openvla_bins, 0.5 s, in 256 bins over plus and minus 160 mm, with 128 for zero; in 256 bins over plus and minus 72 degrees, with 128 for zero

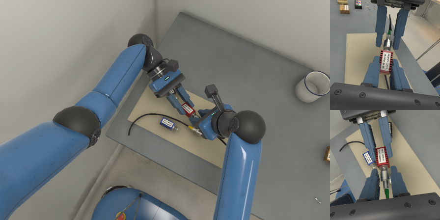R 98 23 784, -36 -6 93, 76 -59 25, 26. L 62 -8 813, 59 78 20, -75 62 -21, 24. Base. Camera 871, 0 -31 -95

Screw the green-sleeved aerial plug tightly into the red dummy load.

125 133 129 188 183 75 71 128 128 128 128 128 128 0 128 128 128
